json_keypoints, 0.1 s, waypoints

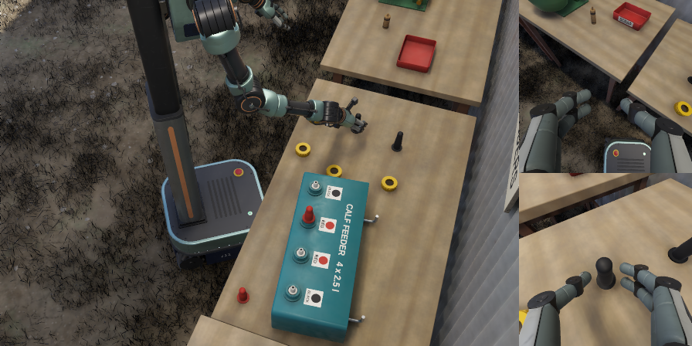R 564 -173 62, 61 32 -72, 46 -89 0, 40, tips 0 -29 145, 12 28 146, -12 29 146. L 401 240 232, 65 0 -76, 0 -100 0, 41, tips 0 30 146, 12 -29 147, -12 -28 147. Base. Camera -80 -1459 1685, 12 57 -81, 97 -24 -3
{"right": {"points": [489.9, -211.3, 148.9, 549.6, -146.2, 62.3, 577.4, -199.9, 62.3], "thumb": [0.0, -28.9, 145.1], "index": [11.5, 28.1, 146.4], "middle": [-11.5, 29.2, 146.1]}, "left": {"points": [323.3, 240.6, 323.3, 400.8, 209.5, 231.8, 400.9, 270.9, 231.6], "thumb": [0.0, 30.1, 145.7], "index": [11.5, -28.5, 146.9], "middle": [-11.5, -28.5, 146.9]}, "base": [0.0, 0.0, 0.000]}

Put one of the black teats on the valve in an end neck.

{"right": {"points": [493.4, -206.6, 136.9, 554.6, -144.0, 49.6, 580.5, -196.9, 49.8], "thumb": [0.0, -29.1, 146.1], "index": [11.5, 28.2, 147.4], "middle": [-11.5, 27.9, 146.0]}, "left": {"points": [322.5, 239.6, 322.8, 399.9, 209.0, 231.1, 400.4, 270.2, 231.5], "thumb": [0.0, 29.9, 145.7], "middle": [-11.5, -29.0, 146.8]}, "base": [0.0, 0.1, 0.000]}
